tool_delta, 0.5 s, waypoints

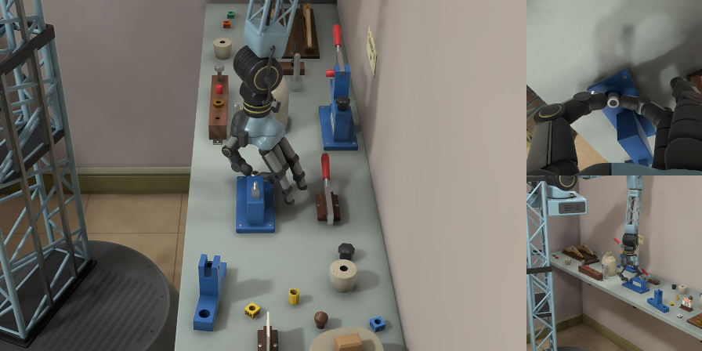R -5 1101 1429, -1 100 -1, 87 0 -49, 17, tips 0 -23 157, 30 101 174, 0 18 159, -30 101 174. Base. Camera 1136, 1 61 79, 100 -1 0

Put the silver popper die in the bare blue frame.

R500500500500500501503t500499500i500500500m500501500r500500500
